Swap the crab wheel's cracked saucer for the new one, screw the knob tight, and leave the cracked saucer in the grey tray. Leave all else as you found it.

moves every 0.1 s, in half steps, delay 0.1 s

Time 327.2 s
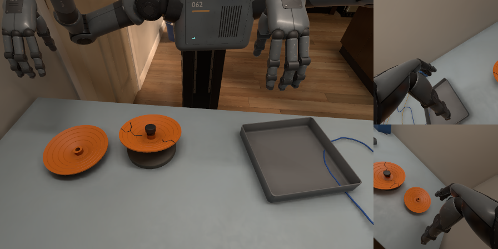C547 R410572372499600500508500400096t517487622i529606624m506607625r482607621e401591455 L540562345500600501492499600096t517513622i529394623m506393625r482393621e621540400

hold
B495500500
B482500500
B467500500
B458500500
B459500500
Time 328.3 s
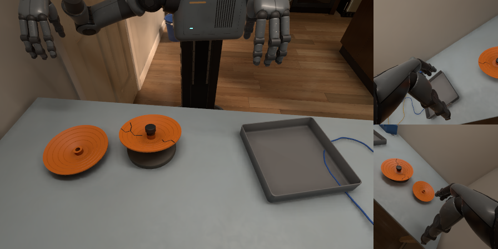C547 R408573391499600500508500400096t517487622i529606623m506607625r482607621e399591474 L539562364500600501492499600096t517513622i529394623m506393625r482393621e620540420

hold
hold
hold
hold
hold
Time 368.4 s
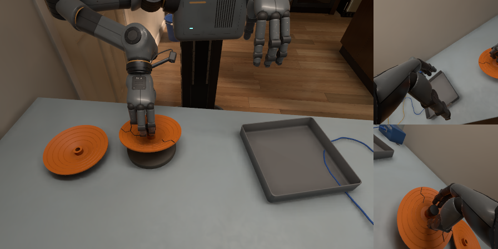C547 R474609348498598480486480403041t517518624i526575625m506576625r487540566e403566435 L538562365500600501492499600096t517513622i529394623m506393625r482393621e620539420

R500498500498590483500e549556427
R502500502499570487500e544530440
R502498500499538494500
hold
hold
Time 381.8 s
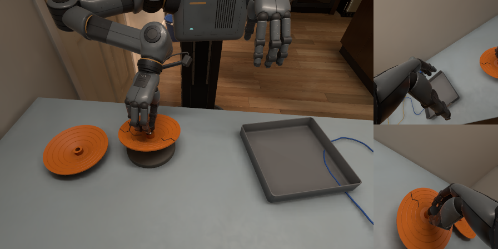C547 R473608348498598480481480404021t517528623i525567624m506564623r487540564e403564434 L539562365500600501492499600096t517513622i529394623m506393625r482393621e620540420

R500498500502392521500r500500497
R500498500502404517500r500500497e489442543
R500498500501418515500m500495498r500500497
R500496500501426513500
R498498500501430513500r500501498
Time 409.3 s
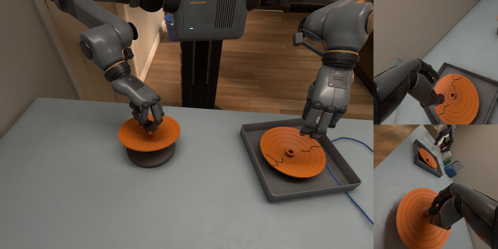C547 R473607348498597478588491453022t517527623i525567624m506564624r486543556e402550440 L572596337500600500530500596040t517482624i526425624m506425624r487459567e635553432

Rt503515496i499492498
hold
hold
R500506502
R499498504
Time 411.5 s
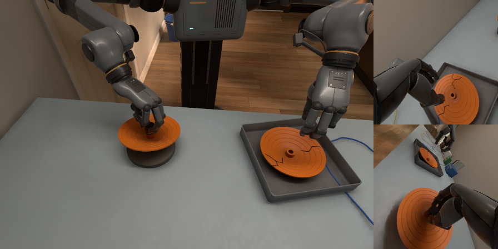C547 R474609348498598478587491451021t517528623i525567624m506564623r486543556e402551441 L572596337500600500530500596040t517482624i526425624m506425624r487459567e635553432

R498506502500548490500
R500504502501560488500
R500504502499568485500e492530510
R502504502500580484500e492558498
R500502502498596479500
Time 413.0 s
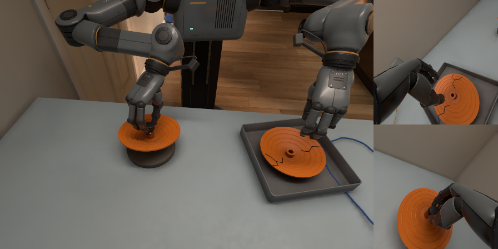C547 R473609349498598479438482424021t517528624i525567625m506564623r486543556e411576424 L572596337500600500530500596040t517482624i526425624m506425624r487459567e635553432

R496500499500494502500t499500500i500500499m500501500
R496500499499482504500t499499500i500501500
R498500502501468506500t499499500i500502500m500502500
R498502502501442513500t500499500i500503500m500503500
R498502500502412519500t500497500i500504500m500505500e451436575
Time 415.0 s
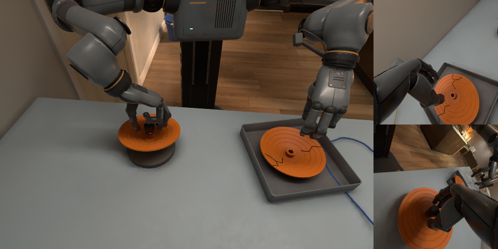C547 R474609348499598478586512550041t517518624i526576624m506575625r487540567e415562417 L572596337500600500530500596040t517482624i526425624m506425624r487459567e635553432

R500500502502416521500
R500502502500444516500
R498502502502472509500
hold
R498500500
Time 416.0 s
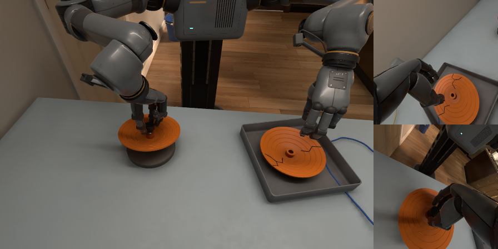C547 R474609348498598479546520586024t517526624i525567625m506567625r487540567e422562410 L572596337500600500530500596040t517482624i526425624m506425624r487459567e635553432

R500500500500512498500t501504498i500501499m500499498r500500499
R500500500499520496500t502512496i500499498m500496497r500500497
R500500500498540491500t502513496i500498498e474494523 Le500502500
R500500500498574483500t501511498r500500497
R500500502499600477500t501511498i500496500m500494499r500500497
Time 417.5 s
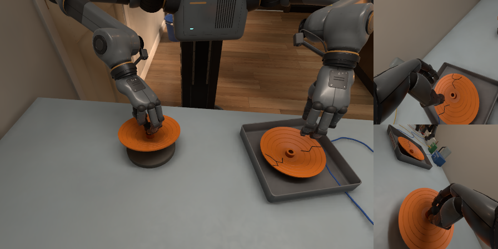C547 R474609348499598480559484420022t517529623i525567624m506567624r487542557e400552444 L572596337500600500530500596040t517482624i526425624m506425624r487459567e635554432

R496504499497584485500
R496502499498598481500
R494502499498608479500
R494502499498608479500
R494502499498598483500
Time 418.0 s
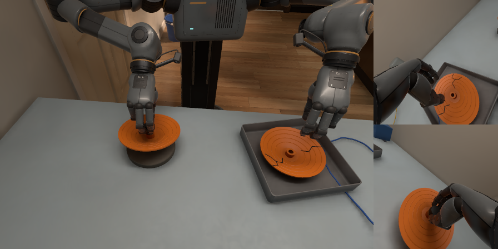C547 R474609348499598479473479406022t517529623i525567624m506567624r486543556e404567433 L572596337500600500530500596040t517482624i526425624m506425624r487459567e635554432

R494500501499580485500
R494500501500548492500
R494502501500520498500e512504484 L496498501
L496498501
hold
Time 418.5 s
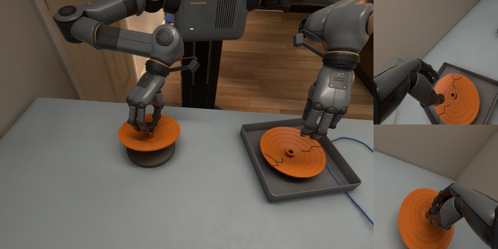C547 R474609349499598478437482424022t517528623i525567624m506566624r486543556e411573423 L572596337500600500530500596040t517482624i526425624m506425624r487459567e635554432

L500500500
R494500501t500513497i500495499m500495499
R494498501502498502500t500505499i500498499m500498499
R496498501500494502500t500499500i500501500m500501500
R496498501499480504500t500499500i500501500
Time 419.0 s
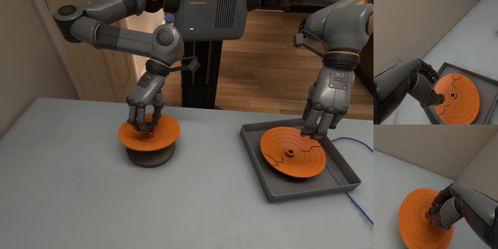C547 R474609349498598478438482423024t518527623i525567624m506566624r486543556e411573424 L572596337500600500530500596040t517482624i526425624m506425624r487459567e635554432

R496498501500464508500t500499500i500502500m500502500
R498498502503434515500t499499500i500502500m500503500
R498500500504406519500t499495500i500505500m500506500r500499501
R500500500502392521500t499492499i501506500m500507500r500499505 L502500502
R502498500502390521500t500494500r500497506
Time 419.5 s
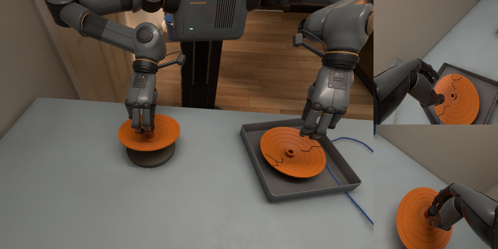C547 R473609348498598479500479402035t517521623i526573624m506573624r487542558e401562438 L572596337500600500530500595040t517482624i526425624m506425624r487459567e635554432

R504498501500400520500t500497500r500498507e489438543
R502496498498414516500i500501501r500499505
R499496496501424515500r500500504
R497496495501428515500
R498496498499430514500 L498500500
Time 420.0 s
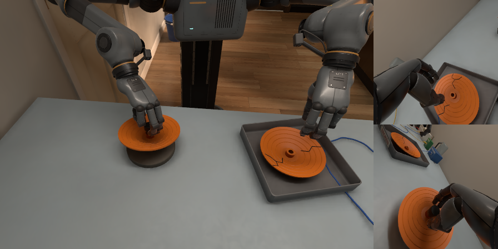C547 R473609348497598479572488432041t517518623i526576625m506575624r487540566e401552443 L572596337500600500530500596040t517482624i526425624m506425624r487459567e636554432

R500498500499428514500
R502500500502420517500
R502500500502410519500
R504498499502402521500e532530431
R504500501503396523500
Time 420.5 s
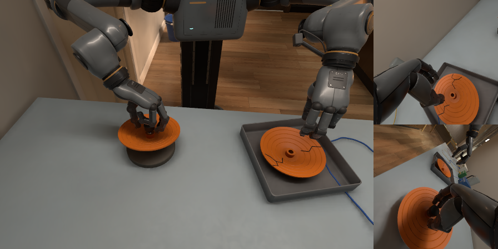C547 R474609348498597478600503503041t517518623i526576625m506575624r487540566e406556430 L572596337500600500530500596040t517482624i526425624m506425624r487459567e636553432

R502500500503392525500 L500500500
R502502502503390525500e565518418 Le500502500
R500500500503400525500e563500430
R500500500502416521500 Le500502500
R500500502501444515500e536494467
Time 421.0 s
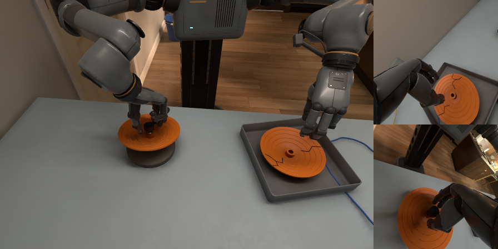C547 R474609348500598478555519581041t517518623i526576625m506575624r487540566e421560412 L572596337500600500530501596040t517482624i526425624m506425624r487459567e636553432

R498502502502474509500
hold
hold
hold
hold
R500502502500502500500t500502500i500496499m500498500
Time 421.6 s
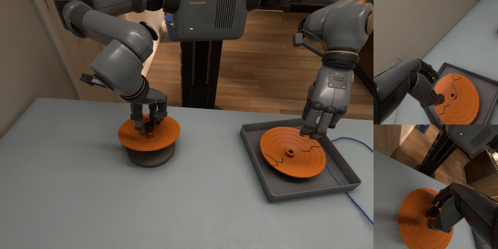C547 R474609348498598479545520587041t517518623i526576625m506575624r487540566e423559410 L572596337500600500530500596040t517482624i526425624m506425624r487459567e635554432

R497500503500504498500t500508500i499490499m500492500
R498500502500506498500t500512501i499488500m500489501
R500500500498510498500t500511500i499490500m500489500
R500500500499518496500t500502500i500496500m500495500
R500500500499530494500t500503499i500498499m500499499
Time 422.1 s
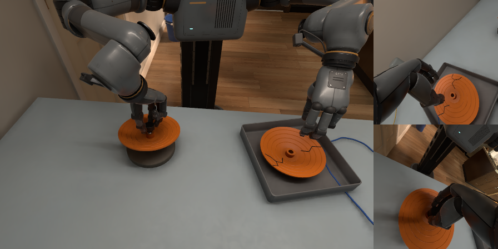C547 R474609349499598479551519584023t517526624i525565625m506566625r487540566e421559412 L572596337500600500530500596040t517482624i526425624m506425624r487459567e635554432

R500502498499560487500t501511497i500495499m500496498r500500498
R498502498498592479500t502518495i499492498m500493497r500500497
R498502500497608475500t502518494i499491497m500492496e439480572
R498502500497608475500t502517495r500500497
R498502498499608475500m500492497r500500497
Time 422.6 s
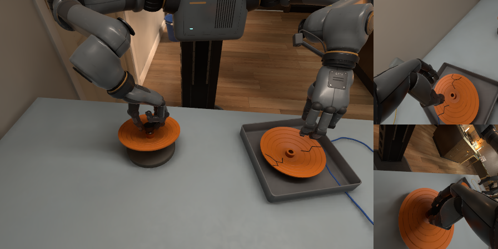C547 R474609349498598479596508528021t516528623i525565625m506566624r487540564e408556427 L572596337500600500530500595040t517482624i526425624m506425624r487459567e635554432

R497504497499604477500i499490497r500500497
R497504497498592481500r500500497
R496504499498576483500
R494504499497570485500r500501497
R496504499499568485500
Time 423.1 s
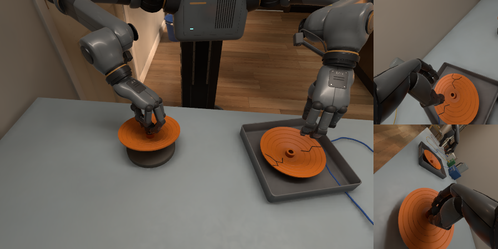C547 R474609349498598479585490447021t517528623i525566625m506566624r487540559e401550442 L572596337500600500530500596040t517482624i526425624m506425624r487459567e635554432

R496504499499568485500
R496504499499568485500r500501499e492532507
R498504500499576485500e493556494
R496504499498594481500
R496504499498608479500
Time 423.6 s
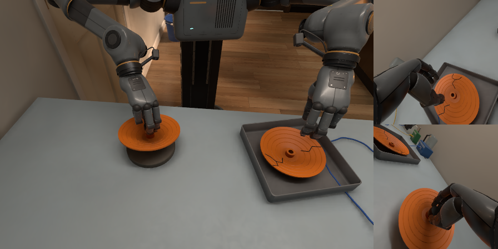C547 R474609348499598479531481407021t517528623i525566625m506566624r487542557e400560442 L572596337500600500530500596040t517482624i526425624m506425624r487459567e636554432

R496504499498612479500
R494504501498602481500
R494504501500588484500e551548427
R495502503500562490500
R495502503500530498500
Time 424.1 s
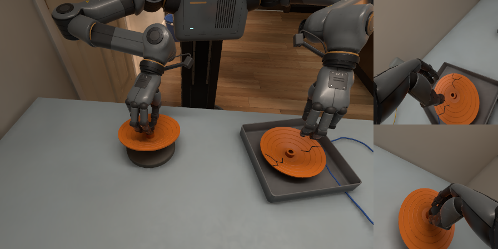C547 R474609348500598478444482419021t517528623i525566625m506566624r487542557e410575425 L572597337500600500530500596040t517482624i526425624m506425624r487459567e635554432

hold
R495502503502502502500
hold
hold
R495500503502498502500t501508498i500495499m500496499
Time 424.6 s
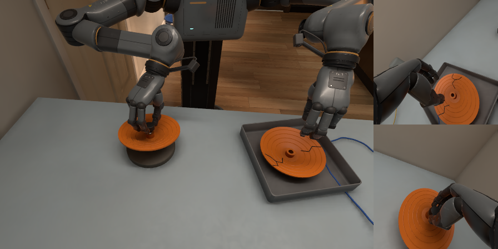C547 R474609348499598478438482424021t517528623i525566625m506566624r487542557e411576424 L572597337500600500530500596040t517482624i526425624m506425624r487459567e635554432

R495500503502492502500t501500500i500500501m500499500
R495500503501478504500t500499500i500501500m500501500
R495500503502462509500t499499500i500501500m500502500
R496500501503432515500t499499500i500502499m500503500e459450556
R498500502502404521500t499497500i500502500m500503500
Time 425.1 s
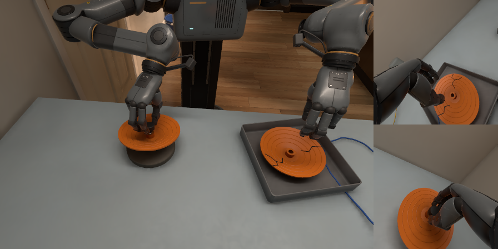C547 R473609349499598479456481412026t518526623i525569625m506567624r487542557e405570431 L572596337500600500530500595040t517482624i526425624m506425624r487459567e635554432

R498500502501392523500t499492500i501508499m500507500r500499504
R500500502501392523500t499493500i501508499r500498506
R502498500500404520500m500505500r500498506e489434539 L502500500
R500496498498416516500i500501500r500499505
R499496496499424514500i500499501r500500504
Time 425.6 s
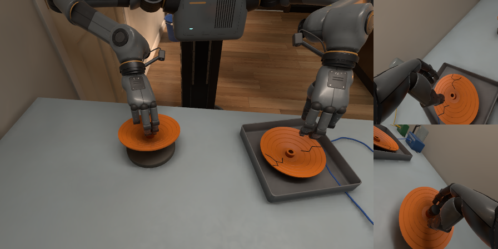C547 R473609349498598479547483413041t517518623i526577624m506575624r487540563e400554444 L572596337500600500530500595040t517482624i526425624m506425624r487459567e636554432

R495498497501428515500 L498500500
R497498497501430515500
R500500500500428516500i500499500r500500501
R502500500500420518500
R502500500502410519500
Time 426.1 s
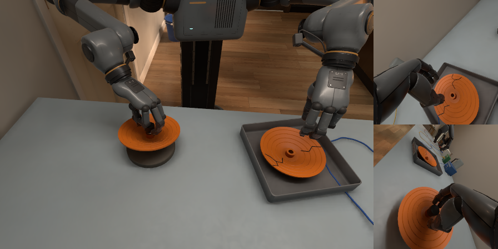C547 R473609348497598479593494463041t517518623i526576625m506576624r487540566e403554437 L572596337500600500530500596040t517482624i526425624m506425624r487459567e635554432

R504500501503402521500
R502500500503394523500
R502500500503390525500e557526416 Le500502500
R502500502503390525500
R500500502503402523500e562500434 Le500498500
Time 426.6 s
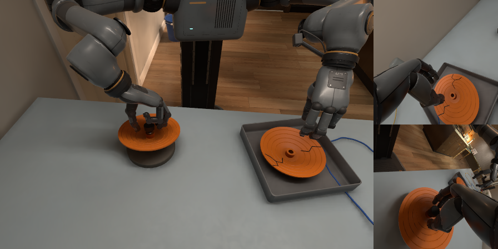C547 R474609348499598478584513554041t517518623i526575625m506576624r487540567e415562417 L572596337500600500530500596040t517482624i526425624m506425624r487459567e635554432

R500500502502420521500
R498500500501448515500
R498502500500478508500
hold
hold
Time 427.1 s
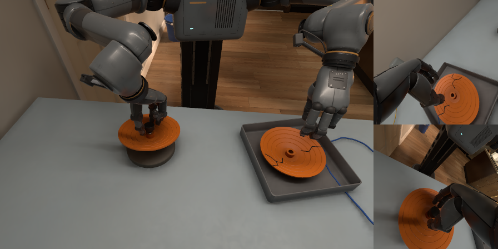C547 R474609349499598479544520587041t517518623i526575625m506576624r487540567e423561410 L572596337500600500530500596040t517482624i526425624m506425624r487459567e635554432

Ri500499500
R500498500500502498500t500506500i499493500m500494500
R498498500500504498500t500512500i499488500m500488500
R498500500500508498500t500512500i499488500m500488500
R500500500500510498500t500509500i499494500m500495500
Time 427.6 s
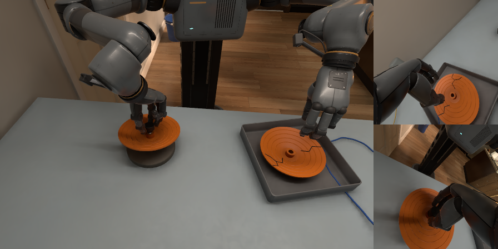C547 R474609349499598479547519586024t516526624i525566625m506567625r487540567e422561411 L572596337500600500530500596040t517482624i526425624m506425624r487459567e635554432

R500500500501516496500t501501499i500497499m500498499
R500502500499528494500t502508498i500494498m500495498r500500498
R500502500499560487500t502515495i499491497m500492496r500500497e464492535
R498502498498592481500t502516496m500492497r500500497
R498500498497608477500t501517495i499490497m500492497r500500497
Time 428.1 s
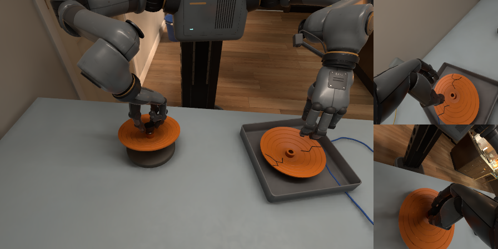C547 R474609349498598479581514557022t517527623i525565625m506566624r487540564e414560418 L572597337500600500530500595040t517482624i526425624m506425624r487459567e635554432

R497502497497610475500r500500497
R497502497497610475500r500500497e448464585
R495502497497610477500r500500497
R495504497498594479500
R495504497498578481500t501515496m500491497r500501497
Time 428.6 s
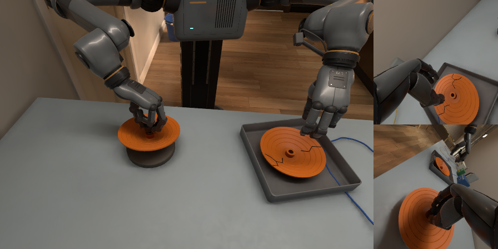C547 R474609349498598479593495464021t517528623i525565625m506566624r487540560e403552438 L572596337500600500530500596040t517482624i526425624m506425624r487459567e635554432

R495504497498570483500 L498500498
R494504499499568485500
R496504499499568485500r500501499e492516517
R496504499499568485500e492538508
R496504499499580485500e495560493
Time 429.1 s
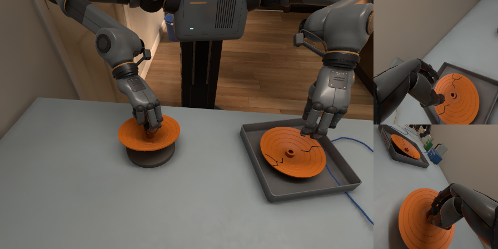C547 R474609348499598479553483417021t517528623i525565625m506566624r487542557e400555444 L572596337500600500530500596040t517482624i526425624m506425624r487459567e635554432

R494504499500598482500
R494504499498608479500
R494502499498612479500
R494502501498604481500
R494502501500588484500e550550431
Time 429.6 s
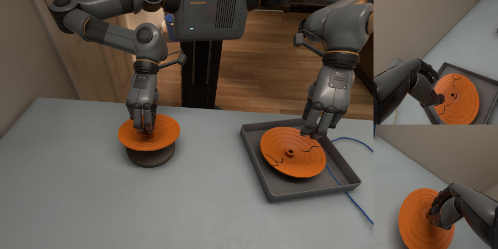C547 R474609348500598479461480410021t517528623i525565625m506566624r487542557e407575430 L572596337500600500530500596040t517482624i526425624m506425624r487459567e635554432

R495502503500558490500
R495502503500526498500
hold
hold
Ri499490497m500493497r500501500
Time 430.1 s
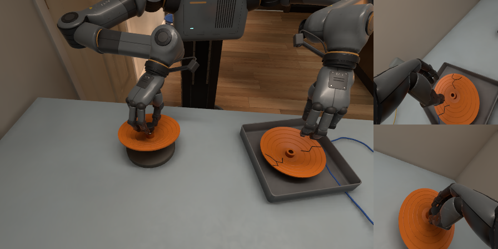C547 R474609348499598478438483424021t517527623i525565625m506566624r487542557e412578424 L572596337500600500530500596040t517482624i526425624m506425624r487459567e635553432

R493500505502498502500t500507498i500495499m500496499
R493498505502492502500t500499500i500501500m500500501r500499500
R493498505501480504500m500501500r500499500e482478518
R495500503500462508500t499499500i500501500m500502500
R497500503501432515500t499499500i500502500m500503500
R498502502502404521500t500497500i500503500m500504500
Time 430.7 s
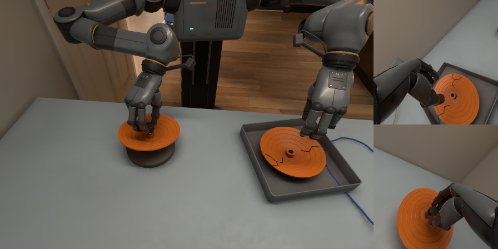C547 R473609349499598479456481412026t517525623i525568625m506567625r487542557e406572431 L572596337500600500530500595040t517482624i526425624m506425624r487459567e635554432

R500500502501390523500t500491500i501509499m500507500r500499504
R502498502501390523500t500494500i501509499r500499505 L502500500
R502498500500402518500i501506499m500504500r500500506e489432539
R498498498500416516500i500501500r500500506
R497496497499424514500i500498500
